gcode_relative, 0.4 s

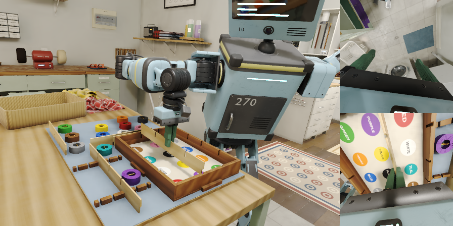R 390 -411 969, -1 -1 -100, 54 -84 0, 3. L 418 345 1223, 0 0 -100, 0 100 0, 110. Base. Camera 1077 -487 1278, -95 10 -29, 8 99 8

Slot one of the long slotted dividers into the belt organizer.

T1 G91 G1 X0.7 Y0.6 Z-14.0 A-0.2 B0.3 C0.0 S0.3
